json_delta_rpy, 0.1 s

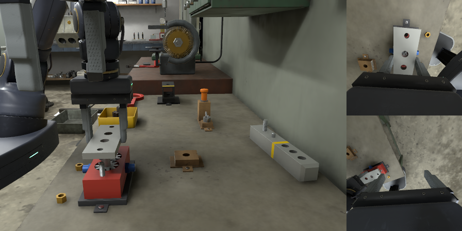R 530 -251 273, 0 0 -100, 0 -100 0, 110. L 447 -29 106, 0 1 -100, -96 -29 0, 57. Camera 722 -527 313, -25 93 -28, 97 26 -1

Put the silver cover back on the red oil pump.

{"left": {"position": {"x": 0.0, "y": 0.0, "z": -5.0}, "grip": 0.43}}
